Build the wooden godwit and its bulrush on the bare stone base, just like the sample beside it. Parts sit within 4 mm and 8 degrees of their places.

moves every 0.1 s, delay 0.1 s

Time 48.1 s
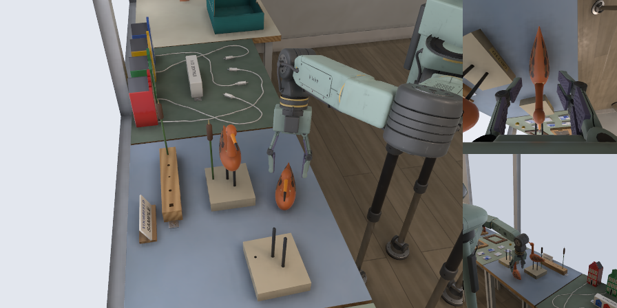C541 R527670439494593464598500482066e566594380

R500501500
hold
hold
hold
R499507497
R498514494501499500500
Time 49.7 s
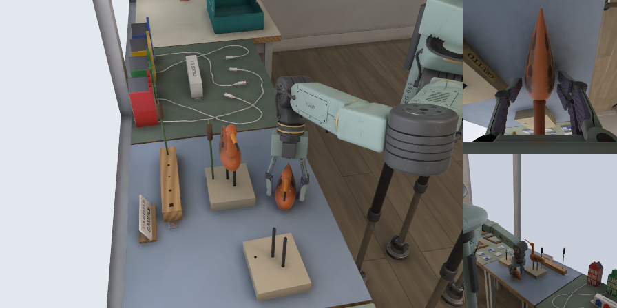C541 R526684434494593465599500483066e566600377

R500500500500500500460
R500500500500500500460
R500500500500500500460
R500500500500500500490
R500500500500500500490
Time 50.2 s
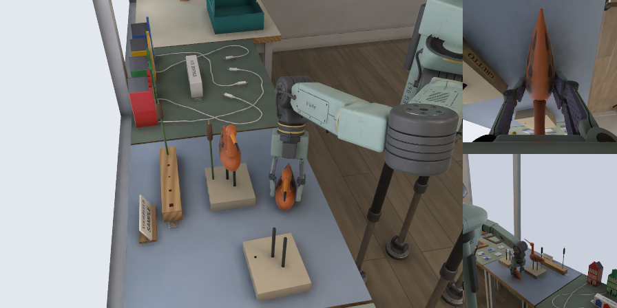C541 R526684434494593465599500483048e566600377

R500500500500500500490
hold
hold
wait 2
R500497500
R500494500
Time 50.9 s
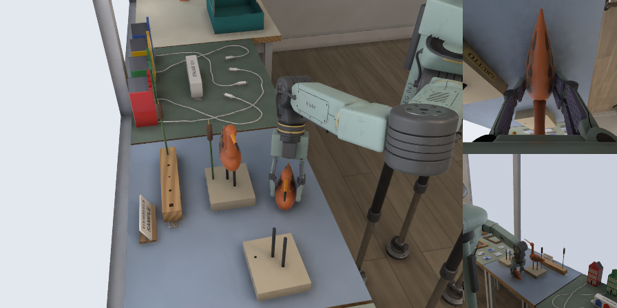C541 R526684434494593465599500483048e566600377

R500491500
R500489499
R499487494
R498485486
R497478474500498500500
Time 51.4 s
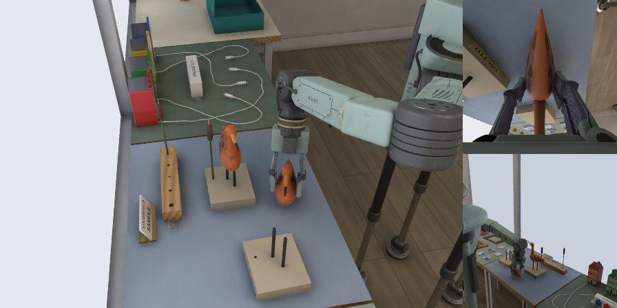C541 R526679433494593465599500483048e569598377

R496472464500494500500
R495468460500490500500
R495466458499487500500
R496465457499485500500
R496467457499484500500
